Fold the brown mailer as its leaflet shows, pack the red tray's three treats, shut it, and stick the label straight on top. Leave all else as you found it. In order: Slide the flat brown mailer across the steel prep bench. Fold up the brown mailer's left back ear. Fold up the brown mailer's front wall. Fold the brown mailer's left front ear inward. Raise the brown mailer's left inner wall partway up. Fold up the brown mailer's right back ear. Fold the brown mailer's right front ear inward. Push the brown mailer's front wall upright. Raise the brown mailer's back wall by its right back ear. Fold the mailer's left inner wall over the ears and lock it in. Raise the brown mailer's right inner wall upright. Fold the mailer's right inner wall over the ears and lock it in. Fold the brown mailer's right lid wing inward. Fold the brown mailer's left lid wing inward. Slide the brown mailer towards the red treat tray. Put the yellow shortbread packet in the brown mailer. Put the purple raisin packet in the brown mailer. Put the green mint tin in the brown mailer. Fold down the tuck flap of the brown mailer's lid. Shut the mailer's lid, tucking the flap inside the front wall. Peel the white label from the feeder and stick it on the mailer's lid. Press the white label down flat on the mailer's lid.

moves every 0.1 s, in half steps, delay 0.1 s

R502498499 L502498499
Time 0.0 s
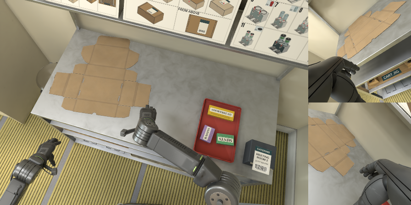C567 R492721324500600500504500600081t513490603i518589604m503590605r489590602l476588586e552675254 L393754296500600500496500400081t513510603i518411604m503410605r489410602l476412586e361730207

R502496499 L502494499
R501488497e498490501 L502486499e501488502
R502474496e498476501 L502474499e500474500
R502460496e498460501 L501460497e500460500
R503446498e498452501 L502448496e500450500
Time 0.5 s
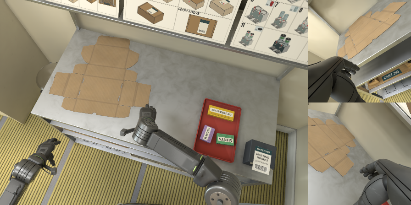C567 R492719324500600500504500600081t513490603i518589604m503590605r489590602l476588586e552674254 L393752296500600500496500400081t513510603i518411604m503410605r489410602l476412586e361729207

R502436499e498446501 L502434496e499444503
R502430499e497444499 L502430499e501440504
R502438499e498444501 L502436499e499442503
R503440498e498444501 L502440499e499442503
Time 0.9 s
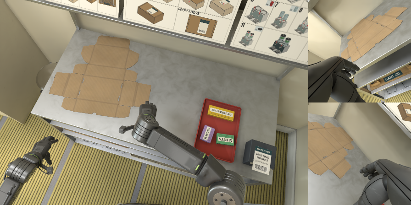C567 R492710324500600500504500600081t513490603i518589604m503590605r489590602l476588586e552665254 L393742296500600500496500400081t513510603i518411604m503410605r489410602l476412586e361720207

R503442498e498444501 L502442499e500442500
R503440498e498444501 L502440499e500442500
R502440496e498444501 L502440499e500442500
R501442497e498444501 L502440496e500442500
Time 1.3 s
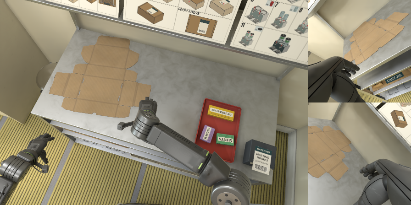C567 R492700324500600500504500600081t513490603i518589604m503590605r489590602l476588586e552656254 L393733296500600500496500400081t513510603i518411604m503410605r489410602l476412586e361711208

R501442497e498444501 L502442496e500442500
R502444499e498446501 L502442496e500442500
R503444498e498446501 L502444499e501444502
R503444498e498448501 L502444499e499444503
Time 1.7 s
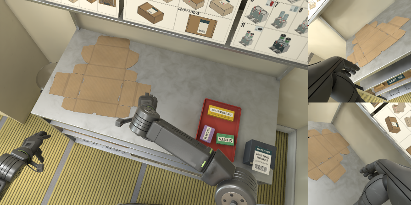C567 R492691324500600500504500600081t513490603i518589604m503590605r489590602l476588586e552646254 L393723296500600500496500400081t513510603i518411604m503410605r489410602l476412586e361701207

R503446498e498448501 L502446499e501446502
R502446496e499448503 L502446499e500446500
R501444497e499446503 L502444499e500444500
R501448497e499446503 L502446499e500444500
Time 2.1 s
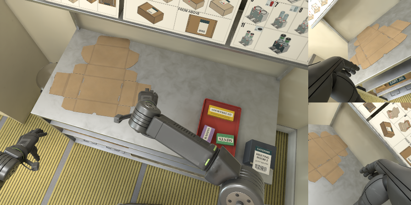C567 R492682324500600500504500600081t513490603i518589604m503590605r489590602l476588586e552637254 L393715296500600500496500400081t513510603i518411604m503410605r489410602l476412586e361693208

R502456499e499448503 L502454496e501446497
R503468498e499460503 L502468496e501460497
hold
L502490499
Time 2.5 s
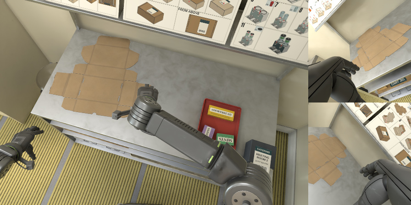C567 R492674324500600500504500600081t513490603i518589604m503590605r489590602l476588586e552629254 L393707296500600500496500400081t513510603i518411604m503410605r489410602l476412586e361684207

L502494499
hold
hold
hold
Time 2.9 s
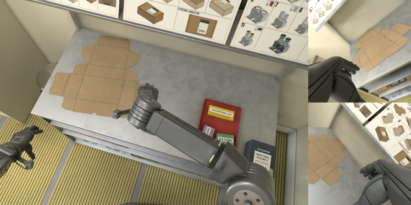C567 R492674324500600500504500600081t513490603i518589604m503590605r489590602l476588586e552628254 L393706296500600500496500400081t513510603i518411604m503410605r489410602l476412586e361683207

B502505499
B506512497
B510520495
B514528493
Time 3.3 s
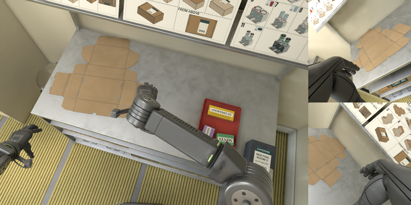C567 R490673325500600500505500600081t513490603i518589604m503590605r489590602l476588586e550628255 L391706298500600500495500400081t513510603i518411604m503410605r489410602l476412586e359683209

B518536491
B521543490
B523548488
B526553487
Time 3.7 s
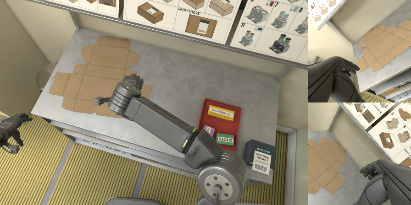C567 R478674334500600500507500600081t513490603i518589604m503590605r489590602l476588586e538628262 L378706309500600500493500400081t513510603i518411604m503410605r489410602l476412586e345683220

B528557486
B530560485
B531562485
B532563485
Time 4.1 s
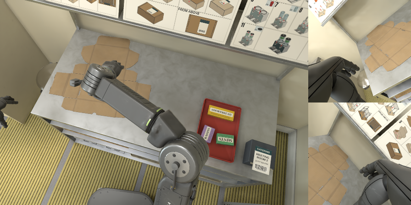C567 R460674348500600500512500599081t513490603i518589604m503590605r489590602l476588586e518628273 L359706327500600500488500401081t513510603i518411604m503410605r489410602l476412586e323683239

B531563484
B530561484
B529559485
B528556487
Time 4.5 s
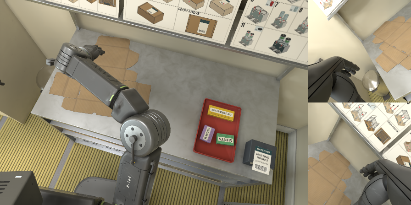C567 R441674364500600500516500599081t513490603i518589604m503590605r489590602l476588586e496628286 L340706348500600500484500401081t513510603i518411604m503410605r489410602l476412586e300683261

B526552488
B523546489
B519540490
B516533492
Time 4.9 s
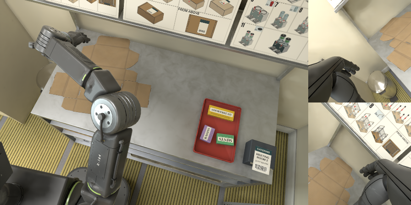C567 R427674378500600500520500598081t513490603i518589604m503590605r489590602l476588586e478628298 L325707365500600500480500402081t513510603i518411604m503410605r489410602l476412586e281683281

B513525493
B509517495
B504509498
hold
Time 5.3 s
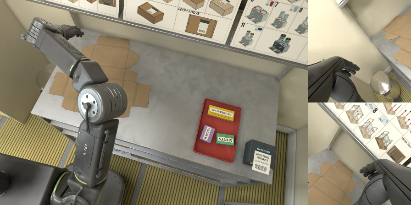C567 R421674384500600500522500598081t513490603i518589604m503590605r489590602l476588586e469627304 L319706373500600500478500402081t513510603i518411604m503410605r489410602l476412586e272683291

hold
hold
hold
hold
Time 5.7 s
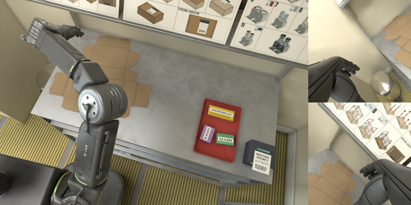C567 R421673383500600500522500598081t513490603i518589604m503590605r489590602l476588586e468628304 L319706372500600500479500402081t513510603i518411604m503410605r489410602l476412586e271683291

Lm500501500
Li498500500m500513500r500507501l500501501
Li497500500m500540488r500532497l501517506
Li496500500m501546471r501553476l505544499
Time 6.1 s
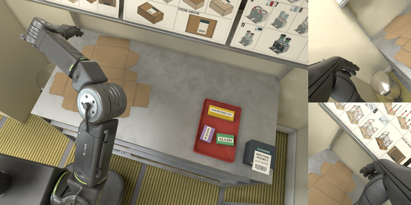C567 R421674383500600500522500598081t513490603i518589604m503590605r489590602l476588586e468628304 L319706373500600500479500402081t513510603i517411604m503420605r489415603l476413587e271683291

Li497500500m502534461r502545460l506552476
Lm502514470r501521460l504534460
Ll501510469
Ll500499485
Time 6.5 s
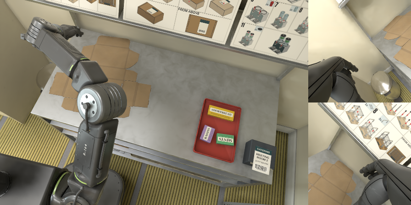C567 R421674383500600500522500598081t513490603i518589604m503590605r489590602l476588586e468628304 L319706373500600500479500402061t513511603i513411604m505463565r491467561l482469559e271683291

Lr500499497l500499496
Lr500500498
L496500498500498500500l500500499
L488506501499494498500
L478514503498490494500
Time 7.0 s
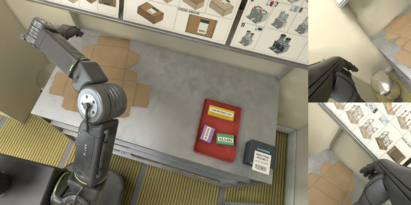C567 R421674383500600500522500598081t513490603i518589604m503590605r489590602l476588586e468628304 L319706373500600500479500402061t513511603i513411604m506463563r491466556l482467551e271683291

L467524505496484491500e500522490
L458534507495480489500l501500500e500536486
L452546508493476486500e502544489
L454560510490476482500e504554488
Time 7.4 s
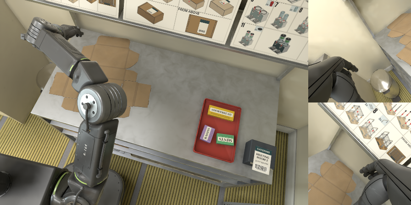C567 R421674383500600500522500598081t513490603i518589604m503590605r489590602l476588586e468628304 L314710374505600498486499401061t513511603i513411604m506463563r491466555l482467550e271686289

L457576512488474479500e507560493
L470588516489474476500e514568503
L486602519486476476500e521576513
L511612524485482474500e527582522
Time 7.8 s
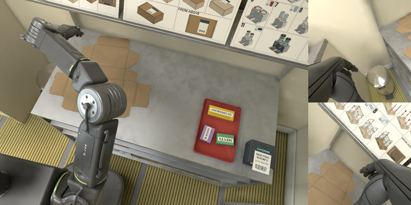C567 R421674383500600500522500598081t513490603i518589604m503590605r489590602l476588586e468628304 L307721376517598493500493400061t513511603i513411604m506463563r491466555l482467550e272696288

L539618532484486472500e538586537
L570620539482494474500e547584555
L599614546483500478500
L629604550483506482500e566568586
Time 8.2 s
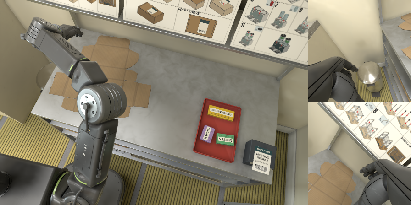C567 R421673383500600500522500598081t513490603i518589604m503590605r489590602l476588586e468628304 L311740381532593485507482402061t513511603i513411604m506463563r491466555l482467550e277709293

L650588553487514487500e573554596
L663572554489520495500e581538604
R502498496 L667552553492524503500e584518609
L666534551498526511500e586498611
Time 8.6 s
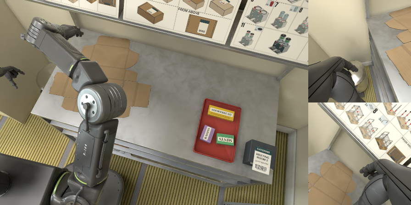C567 R421674383500600500522500598081t513490603i518589604m503590605r489590602l476588586e468628304 L333756389539588474499472404061t513511603i513411604m506463563r491466555l482467550e289719308

L655516549502526518500e583480608
L638502546507526522500e580466600
L615490545511526527500e576456591
L595480544515524529500e570448581
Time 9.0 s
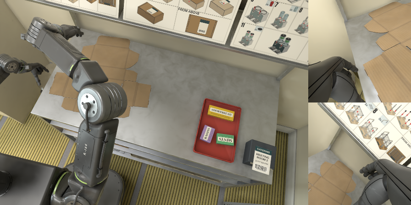C567 R421674383500600500522500598081t513490603i518589604m503590605r489590602l476588586e468627304 L359761397527591468487470405061t513511603i513411604m506463563r491466555l482467550e303717325

L574474541516520530500e563442571
L558470538516516528500e555442559
L541470535515512526500e549448547
L528472530515508521500e539458536
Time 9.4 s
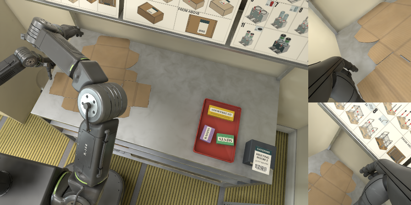C567 R421673383500600500522500598081t513490603i518589604m503590605r489590602l476588586e468627304 L372759405508596472480474405061t513511603i513411604m506463563r491466555l482467550e313708338

L519476524512506518500e531470525
L512482514e521478517
L505490507505502507500
L501494502
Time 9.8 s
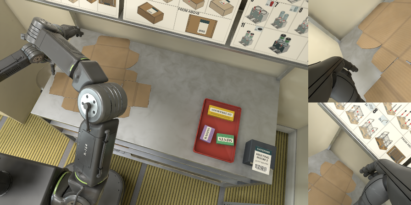C567 R421673383500600500522500598081t513490603i518589604m503590605r489590602l476588586e468627304 L375755409497598479478478405061t513511603i513411604m506463563r491466555l482467550e318702342

L502498499
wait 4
L502496496
hold
L502496496
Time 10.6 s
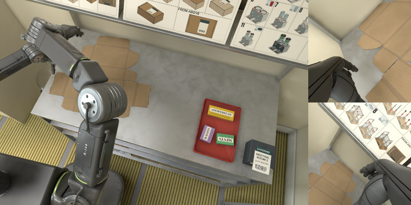C567 R421673383500600500522500598081t513490603i518589604m503590605r489590602l476588586e468627304 L375754410495598479478479405061t513511603i513411604m506463563r491466555l482467550e319701343

hold
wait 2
Ri499500500m500490501r500495501l500499500 L501498497
Ri497500500m500463490r500472498l501485506
Ri496500500m501451469r501448478l504459500
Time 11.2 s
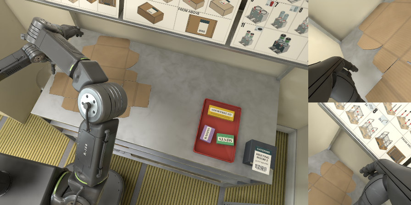C567 R421673383500600500522500598081t513490603i518589604m503587606r489589602l476587586e468627304 L375754410496598479478479405061t513511603i513411604m506463563r491466555l482467550e319701343

Ri496500500m502464462r502454460l506448478
Rm501485472r500476459l504465462
Rm501496488r501495476l502487468
Rm500498494r501499494l500500485
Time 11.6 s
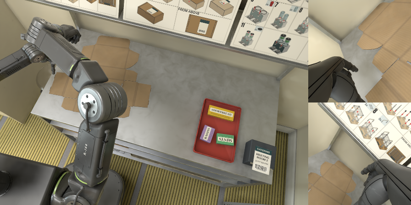C567 R421673383500600500522500598061t513490603i513589604m505538569r491534565l482533567e468627304 L375754410496598479478479405061t513511603i513411604m506463563r491466555l482467550e318701343

Rr501500498l500500494
R501500497499500503500m500500497r500500498l500501497
R491506494498502511500l500500498
R472520490494504531500r500500498
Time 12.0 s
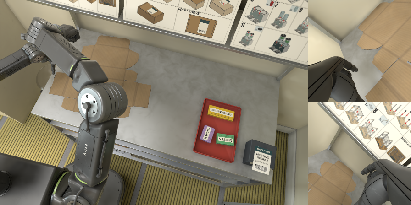C567 R421673383500600500522500598061t513489603i513589604m505536563r492534557l482533551e468627304 L375754410496598479478479405061t513511603i513411604m506463563r491466555l482467550e318701343

R446532481486508558500e526526514
R421538474478516588500e540538516
R400528464465528619500e554550519
R391508458448542644500e570566520
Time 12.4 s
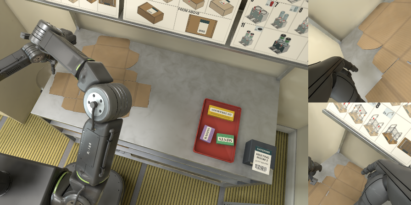C567 R412678381474596494524512596061t513489603i513589604m505536562r492534555l482533550e472630306 L375754410496598479478479405061t513511603i513411604m506463563r491466555l482467550e318702343

R398474461430558667500e583582518
R427438478409574686500e592598515
R476412504386590699500e598610506
R543408538362602706500
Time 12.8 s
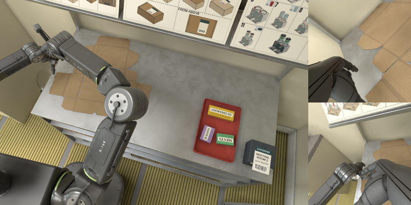C567 R392675375408538489516562577061t513489603i513589604m505536562r492534555l482533550e483641308 L375754410496598479478479405061t513511603i513411604m506463563r491466555l482467550e318702343

R617434568341608710500
R682490586328612712500
R731568580319618711500
R758652549317622707500
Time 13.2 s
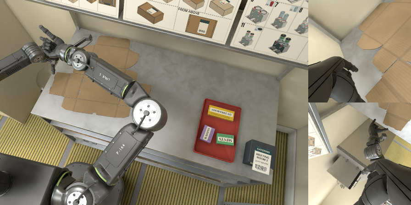C567 R405659386436448556446583516061t513489603i513589604m505536562r492534555l482533550e500659306 L375754410496598479478479405061t513511603i513411604m506463563r491466555l482467550e318701343

R761722496319628699500
R744760435328632688500
R710762378344632669500
R670738341362632645500
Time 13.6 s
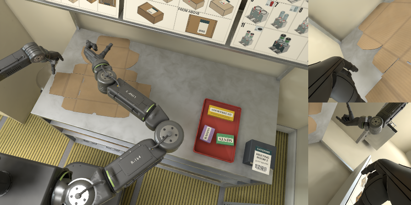C567 R450690391528521594404500529061t513489603i513589604m505536562r492534555l482533550e514679293 L376754410495598479478479405061t513511603i513411604m506463563r491466555l482467550e318701343

R631700319379626621500
R595660316396618595500
R569622327411606575500
R547588349426590555500
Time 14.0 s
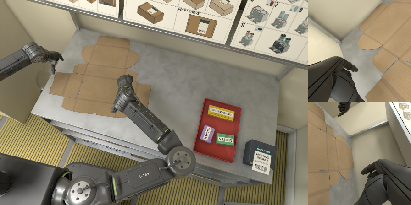C567 R474728363526593526457487590061t513489603i513589604m505536562r492534555l482533550e522688274 L376754409495598479478479405061t513511603i513411604m506463563r491466555l482467550e318701343

R531560379441570538500
R519536414458550524500
R509520450
hold
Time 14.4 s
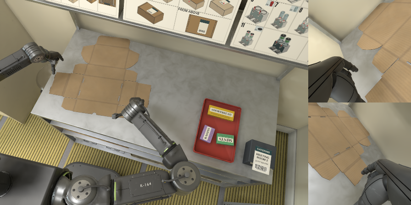C567 R480741341502599484499516599061t513489603i513589604m505536562r492534555l482533550e525688264 L376754409495598479478479405061t513511603i513411604m506463563r491466555l482467550e319702343

hold
R499500496497502499500
hold
hold
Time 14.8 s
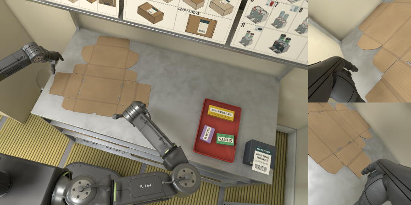C567 R481742338499598480505520598061t513489603i513589604m505536562r492534555l482533550e525688263 L376754410495598479478479405061t513511603i513411604m506463563r491466555l482467550e319702343

R505508543t500503501i500492501
R510516585t500508501i500487495
R513526622t500511497i500485489
R515528632t500511492i500489487
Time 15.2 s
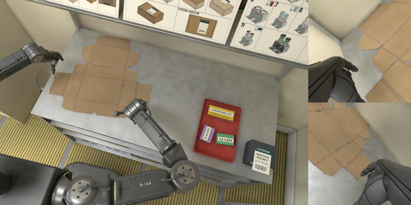C567 R481743343499598479505521598053t513493604i513580604m505536562r492534555l482533550e524689267 L376754409495598480478479405061t513511603i513411604m506463563r491466555l482467550e319702343

R515530635t500511487i500497494
R516528634t500509490i500499498
R516528634t500505500i501494498l501500499
R518528636t499498501i500498499l501500500
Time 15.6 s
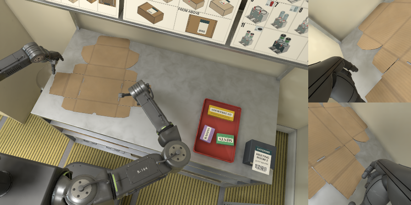C567 R484748365499597478505522597033t513508593i513570593m505536562r492534555l482533550e518694284 L376754410495598480478479405061t513511603i513411604m506463563r491466555l482467550e318702343

R518528636t500502498i500498499
R516528630t500511494i501493498m500500498r500501498l500500499
R510520593t500502497i500501500m500500501r500501500l500500501
R505510550m500500501r500500501
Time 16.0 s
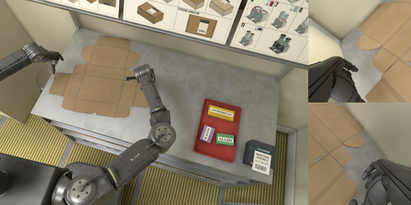C567 R487753387498597478505523597026t513513592i513565591m505537562r492534555l482533550e505697301 L376754410495598480478479405061t513511603i513411604m506463563r491466555l482467550e318701343

Rl500500501
hold
hold
hold
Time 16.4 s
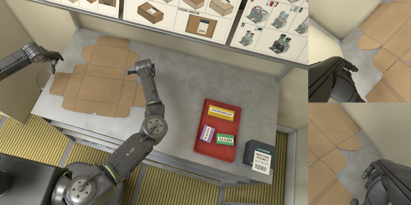C567 R488754394499598479505521598029t513511591i513568591m505536562r492534556l482533550e500698306 L376754409495598480478479405061t513511603i513411604m506463563r491466555l482467550e318701343

R499520498 L499520496t500495501i500505501
R501542497 L498542494t500491500i500510499
R501558497 L497558492t500489495i500512494
R501564497 L498564494t500487489i500513487
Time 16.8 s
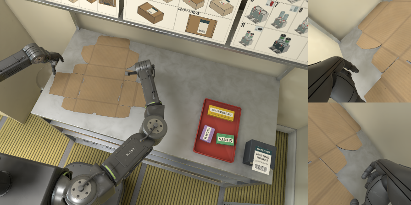C567 R488757394499598479505521598029t513511591i513568591m505536563r492534556l482533550e500699306 L376757409495598479478479405053t513506604i513417605m506463563r491466555l482467550e319703342

R499562496e481524508 L499564496t500489488i500510489
R499562496 L499562496t500493496i500501499
R499558496 L498558497t500491498i501507498m500500498r500500498l500500498
R499552496 L498552497t500498497i500502497m499500500r501500500l500500499
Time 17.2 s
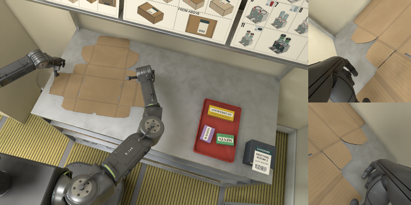C567 R488767394499598479505521598029t513511591i513568591m505537563r492534556l482533550e497704307 L375767409495598479478479405032t513491593i513431594m506463563r491466555l482467550e320707341

R499546496 L499548496t500497499i500505498m500500499r500500499
R499540496 L499542496t500503498i499498499m500500501r500500501l500500501
R498528497 L499528496t500502499
R499514496
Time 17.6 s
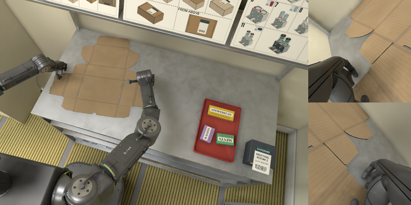C567 R488776394499598479505521598029t513511591i513568591m505537563r492534556l482533550e494707308 L375776408495598479478479405026t513487592i513435592m505463562r492466555l482467549e322711340

Li500498500
R499506496498498501500
Li500498501
hold
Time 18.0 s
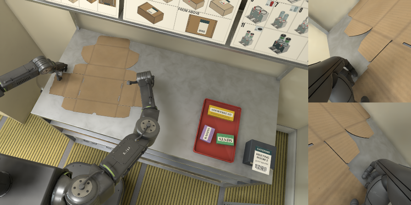C567 R488777394499598480505520598028t513511591i513567590m505537563r492534556l482533550e493708308 L375777408496598480478479405028t513489591i513434590m505463562r492466555l482467550e322712340

Ri499501502 Li499497502
hold
R498504489i499502503 L500502493
R495502482497502499500 L496500483
R495502467 L496498469500502500500i499496503
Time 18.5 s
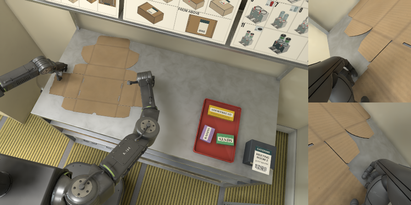C567 R488777394499598480504520598029t513511591i513567590m505537563r492534556l482533550e493708308 L375777408496598480478480405028t513489591i513433591m505463562r492466555l482467550e322712340

R492502452497504499500 L492498452498506501500e465496488
R491502441 L491500441498506501500e457494483
R491502434498504501500 L490502432498508501500i500500501
R492504428498504501500 L490504429497508499500i500501501
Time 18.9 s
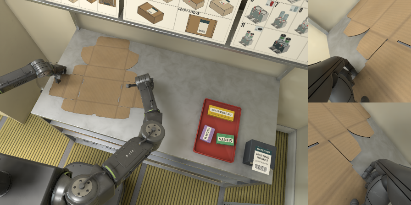C567 R487776388499598480506520598029t513511591i513569592m505537563r492534556l482533550e499708303 L374776403495598481476480405030t513489591i512429592m505463562r492466555l482467550e317711338

R492504428498506501500i500499501e543494453 L490504429497508499500i500502500
R491504426497506499500 L490504429497508499500i500502500
R489504427 L489504430498508501500i500503500
R489504427496506501500 L489502430498508501500i500502500
